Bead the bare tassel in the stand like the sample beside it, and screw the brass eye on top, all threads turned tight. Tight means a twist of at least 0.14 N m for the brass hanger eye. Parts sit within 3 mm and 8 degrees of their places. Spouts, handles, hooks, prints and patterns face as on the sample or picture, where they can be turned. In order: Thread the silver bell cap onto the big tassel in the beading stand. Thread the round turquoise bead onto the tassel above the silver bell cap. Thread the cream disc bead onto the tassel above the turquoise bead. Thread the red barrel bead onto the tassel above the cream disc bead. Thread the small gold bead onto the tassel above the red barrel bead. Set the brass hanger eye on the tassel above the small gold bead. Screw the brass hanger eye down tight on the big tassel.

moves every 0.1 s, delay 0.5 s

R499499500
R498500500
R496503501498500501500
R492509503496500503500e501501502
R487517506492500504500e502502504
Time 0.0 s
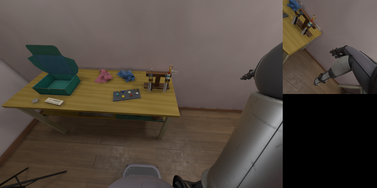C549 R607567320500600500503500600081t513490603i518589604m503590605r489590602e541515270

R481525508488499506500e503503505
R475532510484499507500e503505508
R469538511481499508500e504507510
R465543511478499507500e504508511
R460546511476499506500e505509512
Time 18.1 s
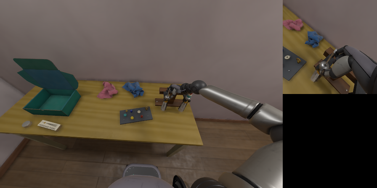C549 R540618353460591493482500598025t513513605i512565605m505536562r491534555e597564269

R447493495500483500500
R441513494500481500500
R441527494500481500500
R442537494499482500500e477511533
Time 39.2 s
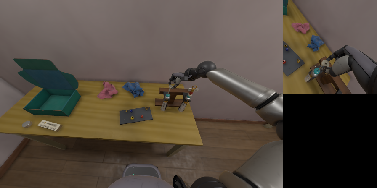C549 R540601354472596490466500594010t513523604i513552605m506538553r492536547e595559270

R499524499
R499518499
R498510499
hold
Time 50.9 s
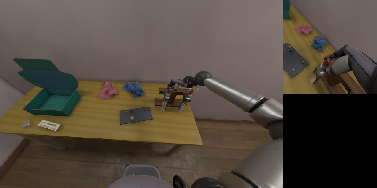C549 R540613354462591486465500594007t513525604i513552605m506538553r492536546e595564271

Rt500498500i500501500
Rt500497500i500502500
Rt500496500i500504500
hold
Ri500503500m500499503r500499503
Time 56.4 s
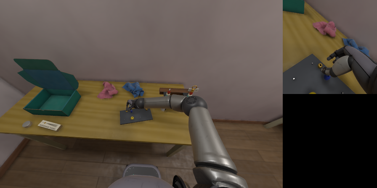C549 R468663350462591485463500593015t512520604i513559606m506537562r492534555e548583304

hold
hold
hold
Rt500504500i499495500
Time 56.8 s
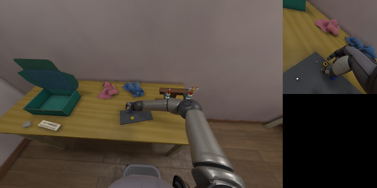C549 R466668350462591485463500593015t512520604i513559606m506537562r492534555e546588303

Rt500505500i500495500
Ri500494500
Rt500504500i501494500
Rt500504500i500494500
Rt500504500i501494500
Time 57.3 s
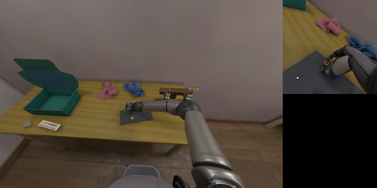C549 R466669350462591485463500593014t512520604i513558606m506537562r492534555e546589303

Rt500502500i500497499
Rt500506498i501493497m500500499r500500499
Rt501511497i502489496m500500497r500500497
Rt501512496i502489496
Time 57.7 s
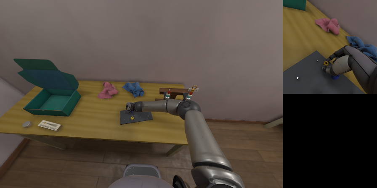C549 R466669350462591485463500593006t513525605i513551606m506537562r492534555e546589303

R500499499t501512496i502489496m500500497
R500493499t501512496m500500497r500500498
R500485499r500500498
R500472500m500500497r500500498
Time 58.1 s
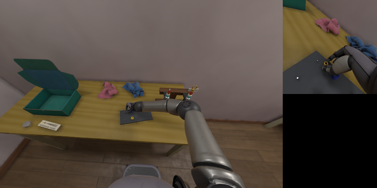C549 R466669350462591485463500593005t513526605i513549605m506537561r492534554e546589303

R503462499
R512452500m500500497r500500498
R522447500
R533446501
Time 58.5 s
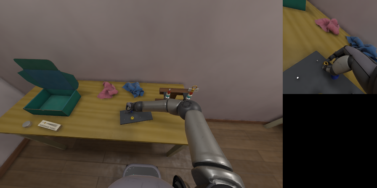C549 R466667350462591485463500593004t513527604i513549605m506537558r492534552e547587303

R540449501m500501498r500501498
R545451501
R547453501
R547453501
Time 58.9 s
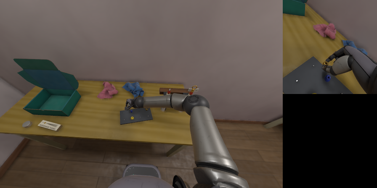C549 R470653350462591485463500593004t513527604i514549605m506537555r492534549e552576303

R547454501500500500500r500501499
R547454501
R547454501e542500469
R548454501500500500500e539504469
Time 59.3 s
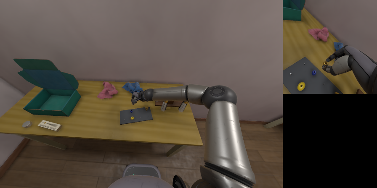C549 R482638351462591485463500593004t513527604i514549605m506538553r492535548e560564300

R548456501
R551458501
R553462502499501500500
R556467502
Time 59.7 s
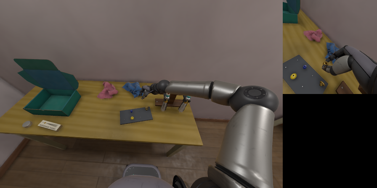C549 R500620352462591486464499593004t513527604i514549605m506538553r492536547e577555289

R558473503
R556482502
R550488502e513511485
R539495501500500499500
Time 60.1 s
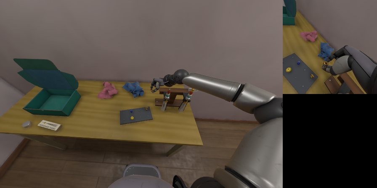C549 R517606353462591486464500593004t513527604i514549605m506538553r492536547e588556279

R527498501
R515500501
hold
hold
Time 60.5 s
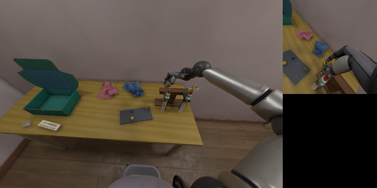C549 R536599354461591486465500594004t513527604i514549605m506538553r492536547e594558272

R499499499
hold
hold
hold
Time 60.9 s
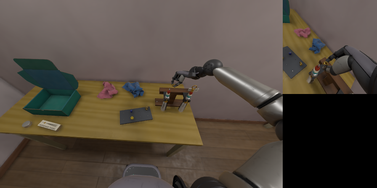C549 R544598355462591486465500594004t513527604i514549605m506538553r492536547e595560270

hold
R497499499
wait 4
R493502498
R488504497
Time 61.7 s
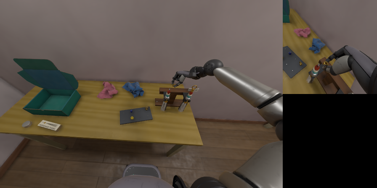C549 R544598355462591486465500594004t513527604i514549605m506538553r492536547e595560270

R486508496t502512496
R490510497
R494511498
R497510499
R499510499
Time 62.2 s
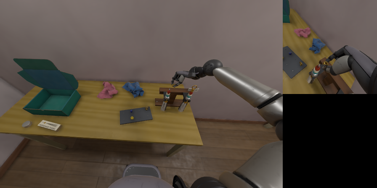C549 R543599354462591486465500594004t513527604i514549605m506538553r492536547e595560270

R499511499
R499512499
R499511499
hold
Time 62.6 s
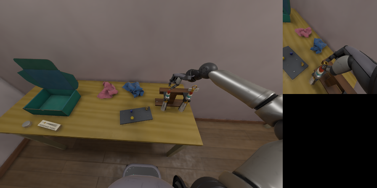C549 R540603354462591485465500594004t513527604i513550605m506538553r492536547e595560270

R499503500
hold
hold
hold
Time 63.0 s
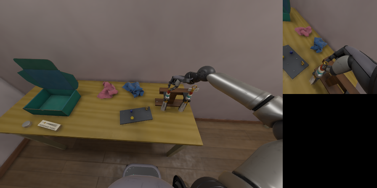C549 R540607354462591486465500594004t513527604i513550605m506538553r492536547e595561270

Rt501506498i501494498
R499498499t499500500i500499500
Rt500499500i500501500
Rt500498500i500503500
Rt501497500i500504500
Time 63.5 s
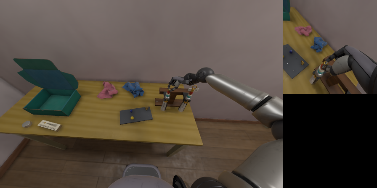C549 R540608354462591486465500594004t513527604i513550605m506538553r492536547e595562271

Rt500495500i499506500m500500502r500499502
Rt500497500m500499506r500498505
Rm500498506r500498506
Rr500499505
Rm499499503r500500504
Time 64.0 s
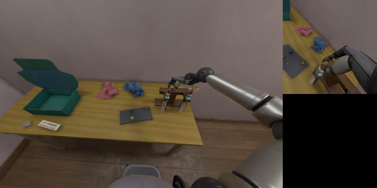C549 R540607354462591486465500594008t513524604i513553606m506538553r492536547e595562270

R498496499
R498491499r500500502
R496482499m500500502
R491471500501501499500
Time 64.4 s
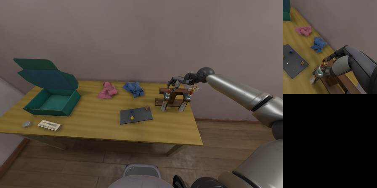C549 R540607354462591486465500594013t513521604i513558606m506536559r492534552e595562270

R477470500501503497500m500501501
R457480500502505492500m500501501e485478513
R445501500502507489500
R444524501503508487500
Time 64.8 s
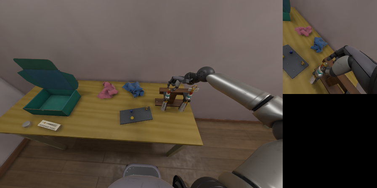C549 R540605353462591486465500594013t513521604i513558606m505535560r492534555e595561270

R454543501503508487500
R465556500503507489500e470489527
R474562499503506490500e471499528
R479566499503506491500e473509529
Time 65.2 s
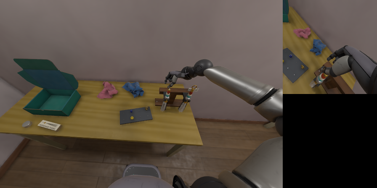C549 R529598354468594489469501595013t513521604i512558606m505536562r492534555e590554274

R481567499502506491500e471516531
R481567499502506491500e471523531
R481563500502506491500e470529530
R481557500503506491500e470531527
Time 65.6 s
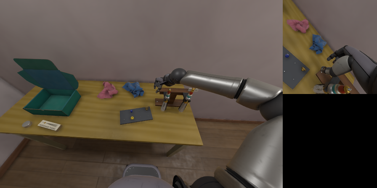C549 R516615354481598494478502598013t513521604i512558606m505536562r492534555e581549283

R483547500503505492500e473529522
R486535499502504493500e478523516
R491522499
hold
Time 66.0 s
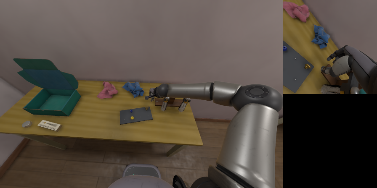C549 R511638354491600497484502599013t513521604i512558606m505536562r492534555e571556293

hold
R499500499
hold
hold
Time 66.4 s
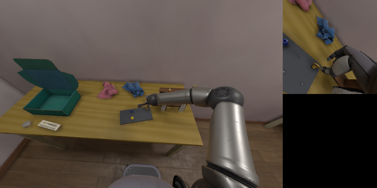C549 R507651354499600499489500599013t513521604i512558606m505536562r492534555e564563298

R499505500i500497499
R500511499t500505499i501493498m500500499r500500499
R500515499t500502500i500496500m500500501r500500501
R500515499i500499500m500501500r500499500
R499514500t500505499i500496499m500500499r500500499
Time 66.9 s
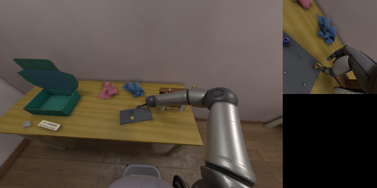C549 R506653354500600500490500599013t513521604i512558606m505536562r492534555e562565300

R499512499t500499500i499500500m500501500r500500499
R499508500501500499500t500503499i500496499
Rt500500501i500501501m500500501r500500501
Rt500502500i500499500
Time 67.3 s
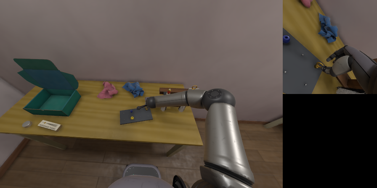C549 R506657354500600500490500599009t513524604i513554605m505536562r492534556e561568300

Rt500506499i501495499m500500498r500500499
Rt500501500i500499500m500499500r500500501
Rt500498501i500502501m500500501
Rt500501501i500499501r500500501
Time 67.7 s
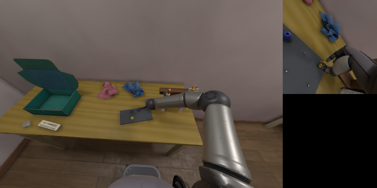C549 R506661354500600500490500599006t513526604i513551605m505537562r492534555e560571301

hold
Rt500504500i500496500
Rt500503499i500497499m500500499r500500499
Rt500507498i501493498m500500498r500500498
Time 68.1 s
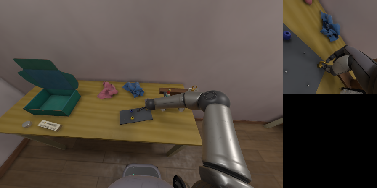C549 R506661354500600500490500599004t513527604i513551605m505536562r492534556e560571301

Rt499501500i500498500m500500499r500500499
Rt500504499i501495499
Rt501508497i502491496m500500497r500500498
R499495499t502510497i502490496
R499488499t501510497r500500498
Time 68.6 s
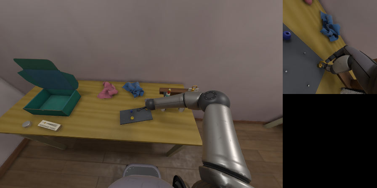C549 R506661354500600500490500599000t513531604i514547605m505537562r492534555e560571301

R500477499500502500500m500500497r500500498
R501465499500504500500r500500498
R504454499500509500500m500500497r500500498
R507445499500515500500
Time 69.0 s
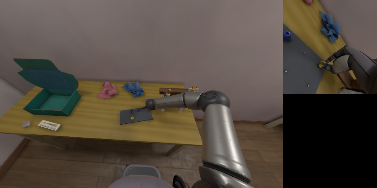C549 R506661354500600500490500599000t513531604i514545605m505537560r492534554e560570301

R510440498500520500500t502509497m500500498r500500498
R512436498500523500500e505466487
R513435498500524500500t502508497i501492497m500500498r500501498e505468486
R513435498500524500500m500501498e503470486
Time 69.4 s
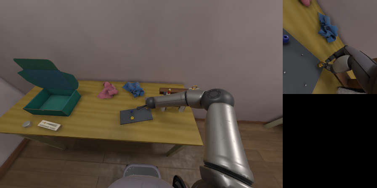C549 R506653354500600500493500600000t513532604i514545605m505537557r492534551e562564299

R514435498499524500500r500501499e501470485
R516436498499524500500i501491497r500501499e500472485
R519439498499524499500e500475485
R523444498500524499500t501509497i501490496r500501499e502478486
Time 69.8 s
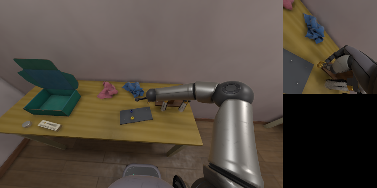C549 R510633354500600501515499599000t513532604i514545605m505537555r492534549e564552295

R528452498500524499500
R533460498500524500500t501508498i501492497
R537470497500524500500t501507498
R540479497500523500500i501493498
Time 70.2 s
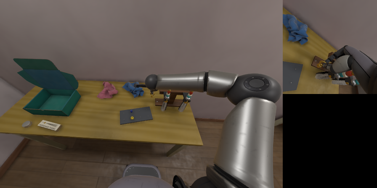C549 R515611354500600500542500591000t513532604i514546605m505538553r492535548e565542290

R538488497500520499500t501506498i501494498e510499492
R532494498500516499500t501505498i501496498m500500501e510502494
R522498498500511499500t501503499i501497499m500499502r500500501
Rt500502499i500498499m500499503r500499502
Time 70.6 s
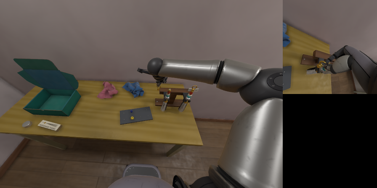C549 R525596354500600500566500575000t513532604i514545605m505538553r492536547e567537286

Rt501505498i501495498r500499503
Rt501508498i501492497m500500501r500500501
Rt501510497i501491497m500501499r500501499
Ri501490497m500501498
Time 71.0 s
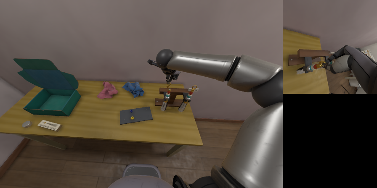C549 R538591353500600500581500559000t513532604i514546605m505538553r492536547e570537283

Ri502490496
R498504500499498499500t501508498i502491497m500500498r500500499
R498508500498497499500t500505498i501494497m500500499
R498510500498497499500t500504499i500496499m500499500
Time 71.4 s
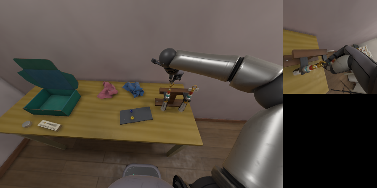C549 R540591353500600500583500556000t514532604i514546605m505537556r492535549e570537283

R499508500498498499500t501503499i500497499m500499502r500499501
R499506499m500499503r500499502
R499505499t501503499i501497499m500500503r500499503
R499505499t500502499i500498499m500500503
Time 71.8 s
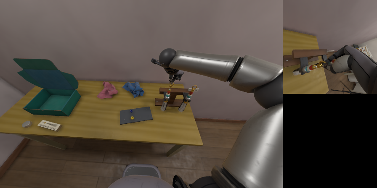C549 R540592353501600500582499557000t514532604i514545605m506538553r492536548e570537283

R499505499t500501499r500499503
Rt500501500i500499500m500500502
Rt500505499i501495499
Rt501509497i502491496m500500499r500501499
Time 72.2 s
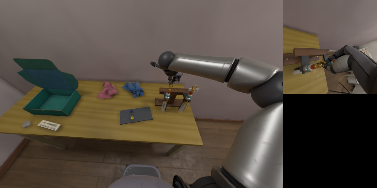C549 R540595353502600497581500559000t514531604i514546605m506537555r492535549e569538284

Rt501509497m500500497r500500498
R499500500t500507498i501493498r500500498
Rt500507498m500500498r500500498
Rt500509497i501490496m500500498r500501498
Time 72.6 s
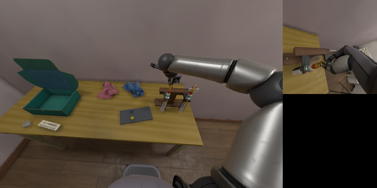C549 R540596353502600497581500559000t514531604i514546605m506537558r492534552e569538284

Rt501508497i501491496
Rt501505499i501494498m500501498r500501498
Rt501504499i501496499m500501500r500501499
Rt500503499m500500501r500500501
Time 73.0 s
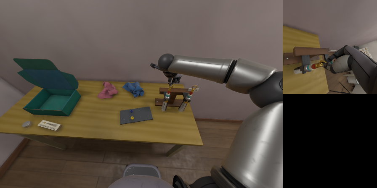C549 R540597353502600497581500559000t514533604i514546605m506537556r492534550e570538284

Ri500496499m500499502
R499499499501502500500t500502499i500497499m500499503r500499503
R499499499501514501500t500501500i500498499m500500503
R499500499502530501500m500500503r500499503e483502512
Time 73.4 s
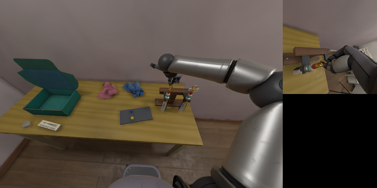C549 R540597353502600497581500559000t513532604i514545605m506537554r492535548e570538284

R499500499502542501500i500499500m500500503
R498500500502545500500r500499502
R498499500501534500500r500500502
Rm500500501
Rt501501500
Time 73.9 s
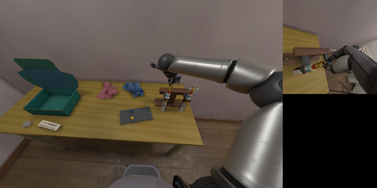C549 R540596353501600498585500552000t513531604i514546605m506537557r492535550e567538286

Rm500500501
hold
hold
Rt501501500i500499500
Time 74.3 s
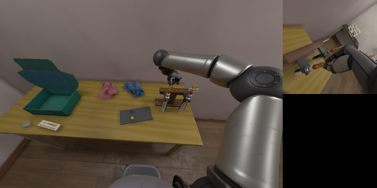C549 R540597353500600500600500509000t512531605i513547606m506537559r492534553e560539291

R499499499t500501500i500500499
Rt500498500i500501500
Rt500497500i499503500
Rt500495500i499504500
Rt501493500i499508500
Rt501492500i499510500m500500501r500500501
